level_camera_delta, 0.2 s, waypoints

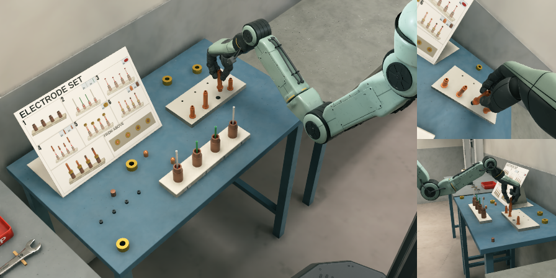R 42 1260 1449, -1 100 1, -73 -1 69, 5, tips 20 44 148, 31 68 150, 8 66 149, -14 50 70. Base. Camera 1402, 0 74 68, 100 0 0

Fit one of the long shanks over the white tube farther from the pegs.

R506473472500500500495t502515495i498491497m500493497r500500499 B501500500
